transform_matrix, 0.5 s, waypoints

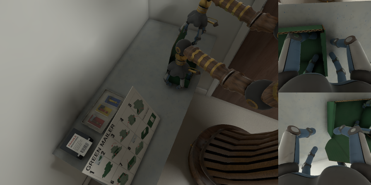R 712 -205 137, 6 28 -96, 49 83 27, 89, tips 0 -53 179, 54 0 178, -3 55 179, -54 0 179. L 594 55 23, -4 9 -100, -87 49 8, 69, tips 0 39 179, 57 11 178, -4 -50 177, -38 0 178. Base. Camera 274 614 972, 40 -31 -86, -70 -71 -7
right matrix: -0.869 0.492 0.061 0.712 0.488 0.828 0.276 -0.205 0.085 0.269 -0.959 0.137; gripper: 0.089; thumb: 0.000 -0.053 0.179; index: 0.054 0.000 0.178; middle: -0.003 0.055 0.179; ring: -0.054 0.000 0.179
left matrix: -0.498 -0.867 -0.036 0.594 -0.865 0.493 0.091 0.055 -0.061 0.076 -0.995 0.023; gripper: 0.069; thumb: 0.000 0.039 0.179; index: 0.057 0.011 0.178; middle: -0.004 -0.050 0.177; ring: -0.038 0.000 0.178
base: 0.000 0.000 0.000

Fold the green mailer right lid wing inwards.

right matrix: -0.859 0.503 0.100 0.660 0.503 0.787 0.357 -0.171 0.101 0.357 -0.929 0.137; gripper: 0.086; middle: 0.000 0.052 0.179
left matrix: -0.493 -0.869 -0.040 0.590 -0.863 0.484 0.144 0.064 -0.105 0.105 -0.989 0.005; gripper: 0.073; index: 0.043 -0.008 0.179; middle: 0.008 -0.053 0.180
